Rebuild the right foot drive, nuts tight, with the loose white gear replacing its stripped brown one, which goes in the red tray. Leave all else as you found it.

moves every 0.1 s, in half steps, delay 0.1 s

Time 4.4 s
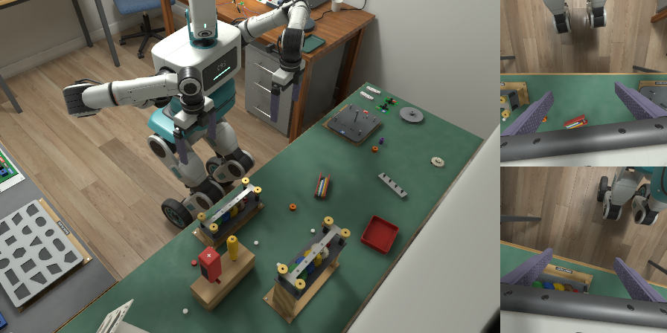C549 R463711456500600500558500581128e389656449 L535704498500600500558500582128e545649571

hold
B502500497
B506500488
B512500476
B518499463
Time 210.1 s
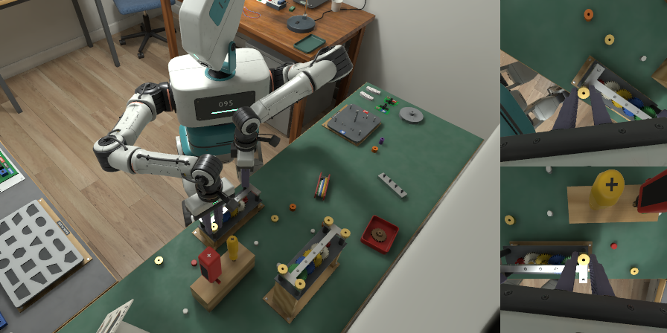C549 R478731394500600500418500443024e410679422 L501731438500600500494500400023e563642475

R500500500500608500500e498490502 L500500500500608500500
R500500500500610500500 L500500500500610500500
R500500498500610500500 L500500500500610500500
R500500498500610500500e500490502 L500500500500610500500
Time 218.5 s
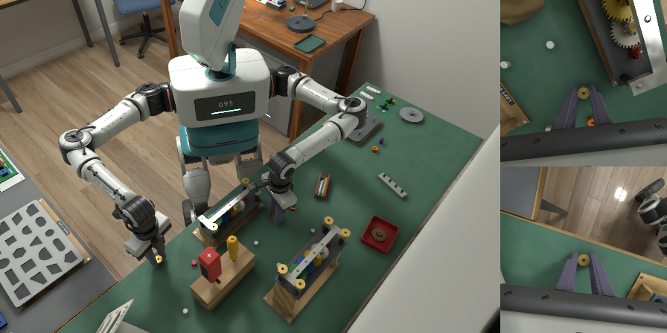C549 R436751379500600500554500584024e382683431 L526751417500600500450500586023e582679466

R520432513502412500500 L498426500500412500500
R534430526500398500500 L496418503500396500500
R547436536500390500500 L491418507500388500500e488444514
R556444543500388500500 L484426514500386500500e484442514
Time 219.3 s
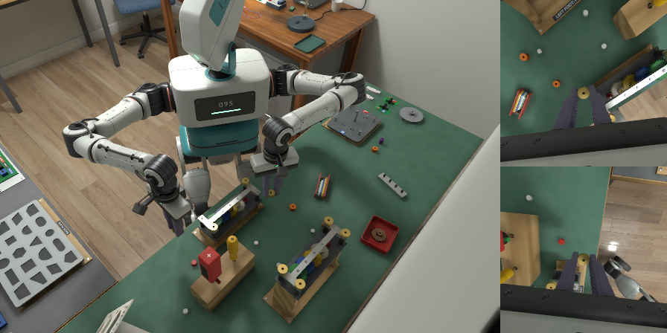C549 R452726391500600500423500564024e389674429 L520723422500600500409500459023e577659471

R549488538500390500500 L465504527502386502500e479466509
R545496534500388498500 L473510522502386502500
R538502527502388498500e521506491 L482514515500386502500
R529508522502388500500e519510491 L491516507500394500500
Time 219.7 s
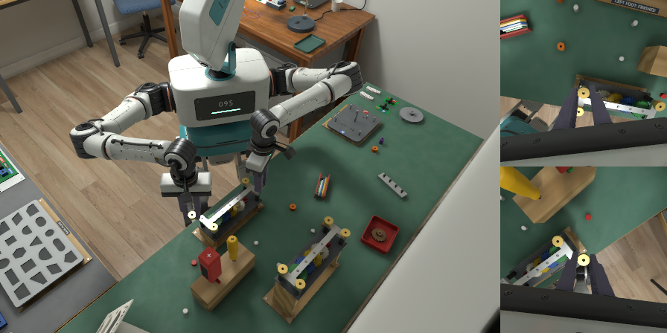C549 R463722400500600500401500485024e396673427 L512723428500600500470500405023e572652472

R520514515500390500500e511516492 L498510502500434500500
R509518507500398500500e503514496
R502512502500434498500e500508498 L500500500
Re498508498 L500500500500500500500
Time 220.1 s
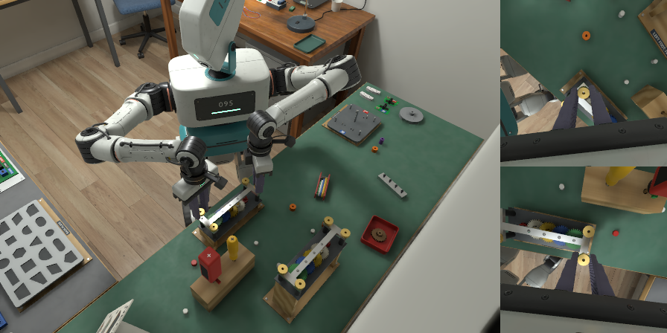C549 R468725403500600500442500418024e399676425 L511726429500600500520500402023e570648474

hold
hold
R500508500500498502500 L500510500500484500500
R500516500500494502500 L498516500500470500500
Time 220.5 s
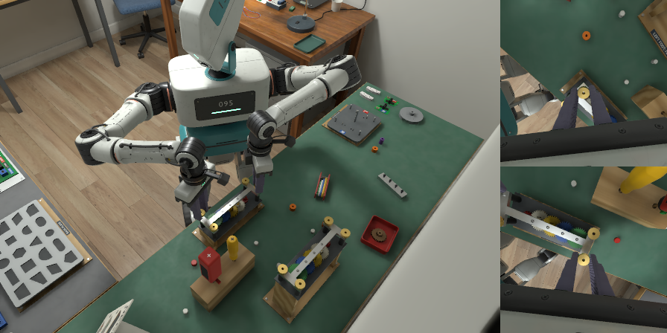C549 R468726403500600500451500413024e398677425 L511726429500600500520500402023e570648474

R500516500500496500500 L500516500500478500500
R500512500 L500512500
R500508500 L500508500
R500506500 L500506500
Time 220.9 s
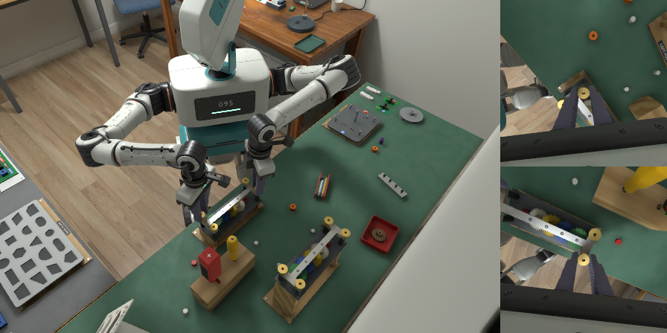C549 R468729403500600500454500411024e398678425 L511729429500600500534500406023e570648474

R500504500 L500504500
R500502500500504500500 L500502500500504500500
R500502500500526500500 L500502500500528500500
R500502500500554500500 L500502500500556500500
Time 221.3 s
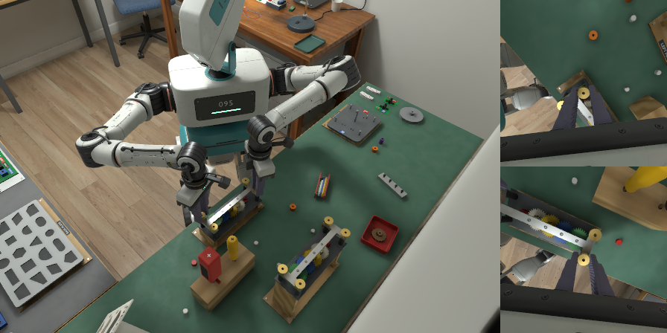C549 R468730403500600500453500412024e398679425 L511730429500600500533500406023e570649473

R500502500500584500500e497486504 L500502500500584500500
R500502500500604500500 L500502500500604500500
R500502500500612500500 L500502500500612500500
R500502500500614500500 L500502500500614500500
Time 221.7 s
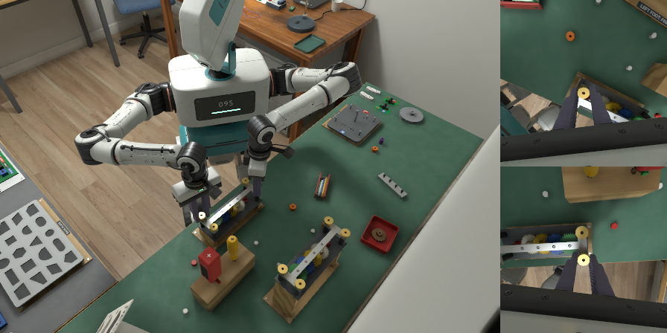C549 R468730403500600500412500452024e398677425 L511730429500600500476500403023e572653471

R500502500500614500500e499486504 L500502500500614500500
R500502500500614500500 L500502500500614500500
R500502500500614500500 L500502500500614500500e507522491
R500502500500614500500 L500502500500614500500
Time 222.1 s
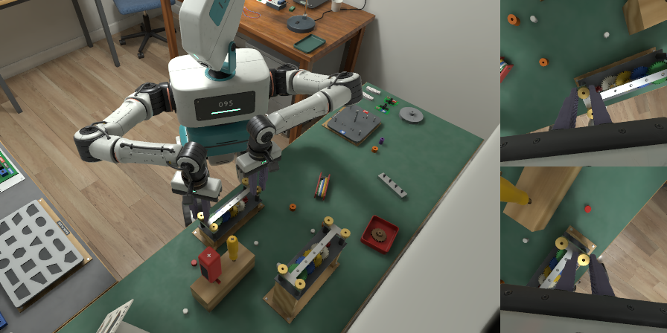C549 R468730403500600500406500534024e397675426 L511730429500600500411500454023e574660468

R500502500500614500500e501486504 L500502500500614500500
R500502500500614500500 L500502500500614500500
R500502500500614500500e499482506 L500502500500614500500
R500502500500614500500 L500502500500614500500
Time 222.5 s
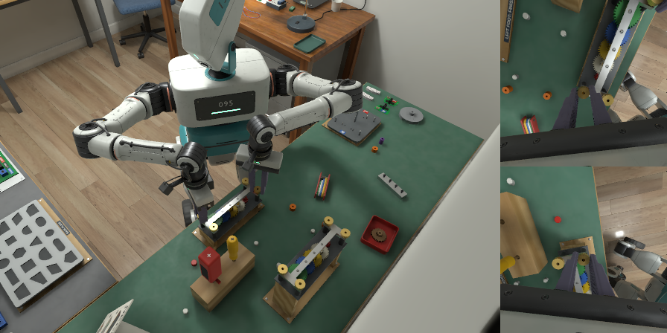C549 R468730403500600500464500593024e397672427 L511730429500600500407500537023e576665467

R500502500500614500500 L500502500500614500500
R500502500500614500500e501486504 L500502500500614500500e501518494
R500502500500614500500 L500502500500614500500
R500502500500614500500 L500502500500614498500
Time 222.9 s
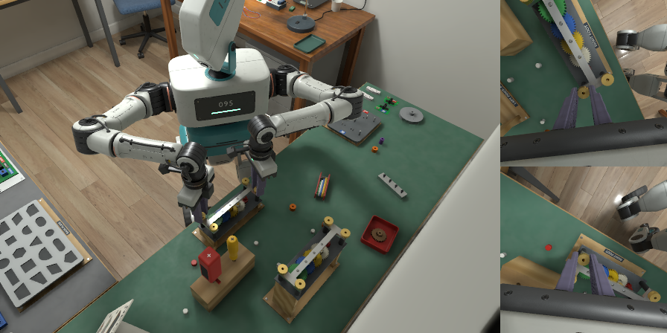C549 R468730403500600500547500588024e397669428 L511730429500600500467500594023e577670465

R500502500500614500500e503482506 L500502500500614498500
R500502500500614500500 L500502500500614500500
R500502500500614500500 L500502500500614500500
R500502500500614500500e503480508 L500502500500614500500
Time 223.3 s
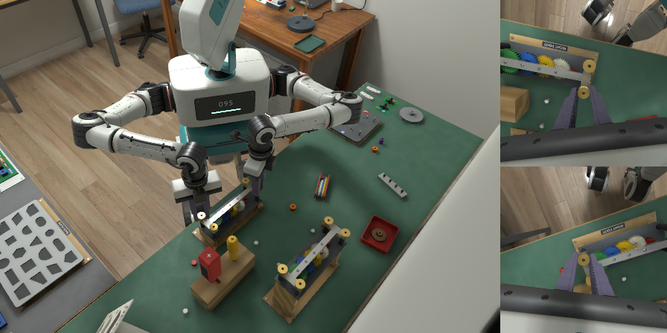C549 R468730403500600500597500523024e397665429 L511730429500600500549500587023e577674464

R500502500500614500500 L500502500500614500500
R500502500500614500500 L500502500500614500500e497510496
R500502498500614500500e505480509 L500502500500614500500
R500502498500614500500 L500502500500614500500
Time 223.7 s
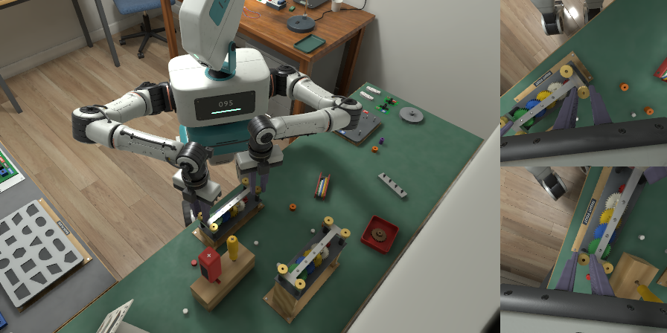C549 R468730403500600500581500441024e398661431 L511730429500600500598500520023e577677462

R500502498500614500500 L500502500500614500500
R500502500500606500500e507478509 L500502500500606500500
R500502500500566500500 L500502500498566500500
R500502500500524500500 L500502500498524500500
